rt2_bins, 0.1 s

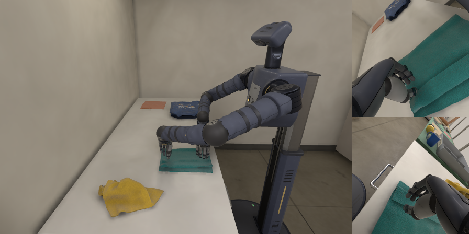R 348 32 862, 0 0 -100, 0 100 0, 15, tips 15 32 125, 21 62 125, 4 62 126, -13 62 122, -28 64 110. L 557 46 862, 0 0 -100, 0 100 0, 14, tips 15 -32 124, 21 -62 126, 4 -61 125, -13 -62 122, -27 -64 109. Base. Camera 479 995 1487, 4 -93 -38, -100 -4 0

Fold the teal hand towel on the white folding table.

0 128 128 123 128 128 128 215 128 128 128 128 128 128 128 128 128 128 128 128 128 128 128 128 128 123 128 128 128 216 128 128 128 128 128 128 128 128 128 128 128 128 128 128 128 128 128 128
